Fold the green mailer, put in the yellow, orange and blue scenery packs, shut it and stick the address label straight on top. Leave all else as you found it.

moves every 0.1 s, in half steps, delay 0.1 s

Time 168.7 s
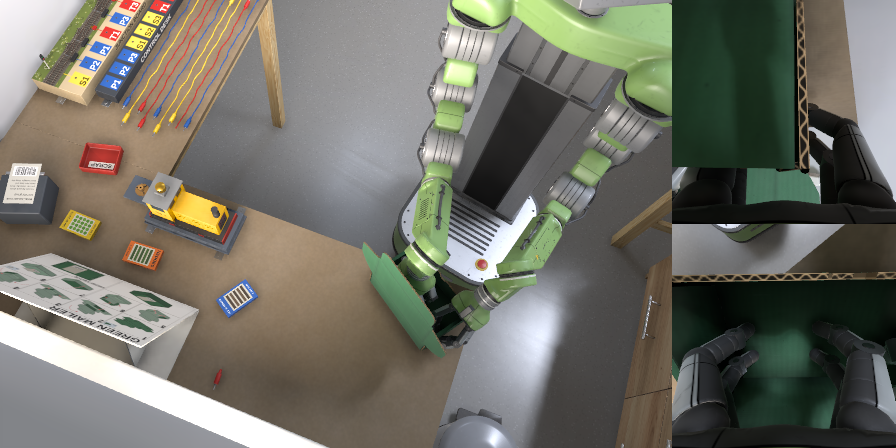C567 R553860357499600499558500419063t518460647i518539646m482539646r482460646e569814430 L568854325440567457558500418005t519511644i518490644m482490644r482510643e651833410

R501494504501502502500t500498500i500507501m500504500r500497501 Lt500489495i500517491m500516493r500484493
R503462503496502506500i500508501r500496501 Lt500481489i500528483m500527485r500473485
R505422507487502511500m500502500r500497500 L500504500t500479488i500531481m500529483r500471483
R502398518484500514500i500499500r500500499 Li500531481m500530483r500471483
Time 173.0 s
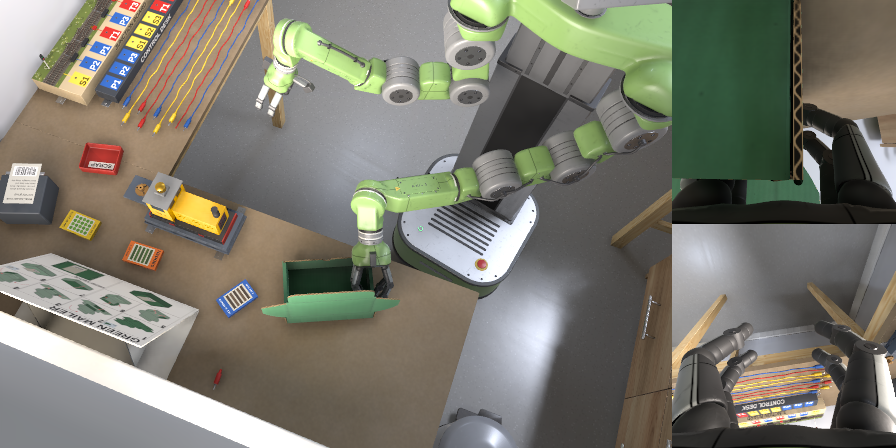C567 R463836480474597500459489410068t518458647i518542646m482542646r482458646e546813480 L528854349506567426600500508003t519510643i518491644m482490644r482510643e601810412

hold
L502502499t500488494i500518491m500514494r500485494
L501500497t500499500i500501500m500501500r500499500
Lt500501500i500499500m500499500r500501500
L502494499t500501500i500499500m500499500r500501500
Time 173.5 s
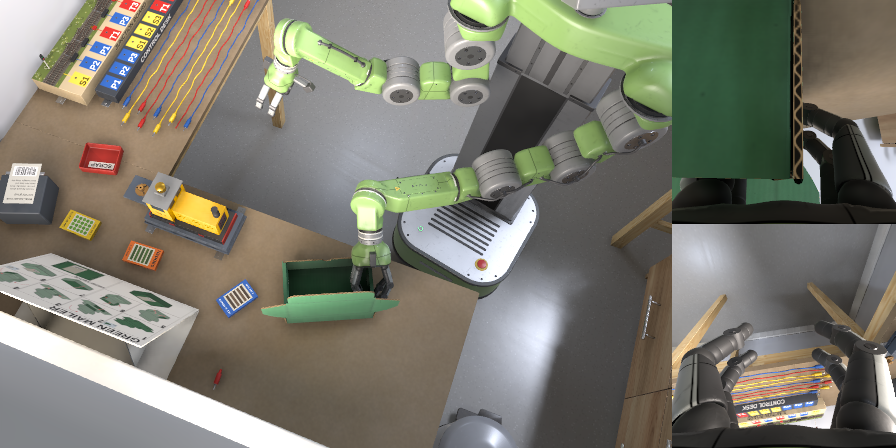C567 R463836481474597500459489410068t518458647i518542646m482542646r482458646e546813480 L528854349506568427600500508006t519511644i518489645m482489645r482511644e600810412

L501468508509500501500t500501499i500499499m500499499r500501499
L501440521513500502500t500502500i500498500m500498500r500502500
L501424527516500503500t500511501i500489501m500489501r500511502
L506426530518498502500t500514502i500488502m500486502r500511503
